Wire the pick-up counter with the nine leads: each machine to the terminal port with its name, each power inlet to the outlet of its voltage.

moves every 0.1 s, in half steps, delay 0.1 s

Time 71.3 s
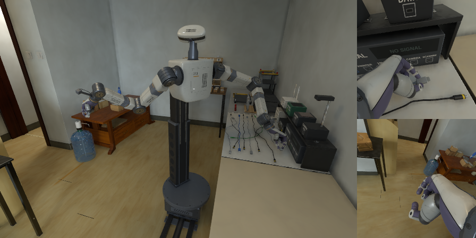C523 R350615518476594477431500572011t517528606i517566608m507543574r490540566l479539559e428612565 L678673522497587450400501507005t516468624i517442625m506455562r490457556l478458551e653583614

L506486540502464500500
L506490538502464502500
L508492537500462502500
L508494537500462500500
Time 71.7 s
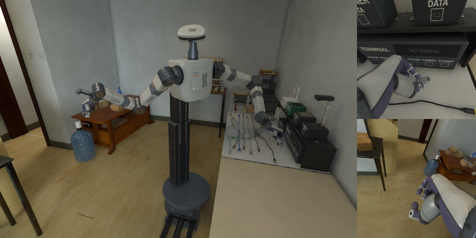C523 R350615518476594477431500572011t517528606i517566608m507543574r490540566l479539559e428611565 L680670530510587452402500481005t516468624i517442625m506455562r490457556l478458551e653582616

L508498539500464500500
L506500538500464500500
L508498537502462500500e501502494
L506498538502462500500
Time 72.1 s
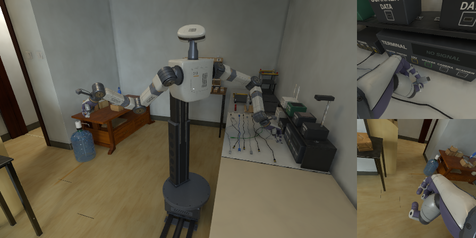C523 R350615518476594477431500572011t517528606i517566608m507543574r490540566l479539559e428611565 L682669538522587455410500455005t516468624i517442625m506455562r490457556l478458551e652583617

L508498537500462500500
L507498535500464502500t504483495
L507498535500464502500
L508500537502462500500e494516501
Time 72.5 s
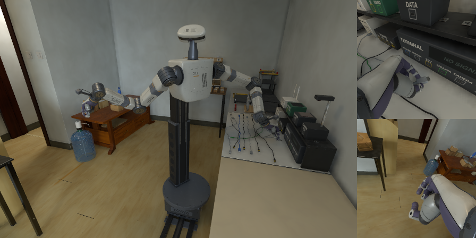C523 R350615518476594477431500572011t517528606i517566608m507543574r490540566l479539559e428612565 L684668546533587463425500433005t516468624i517442625m506455562r490457556l478458551e652584616

L508502537500462500500t502482494e490524502
L509506535500464500500e483534508
L510508537500464500500e478544511
L508514537500462500500e472552512
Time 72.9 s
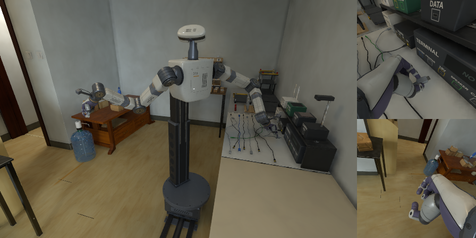C523 R350615518476594477431500572011t517528606i517566608m507543574r490540566l479539559e428612565 L686669555542587474448500415005t518468624i517442625m506455562r490457556l478458551e649591617

L510514537500462500500e469554508
L509514535500464500500e468550504
L506512529502472500500e474540503
L504508520502480500500e482528500
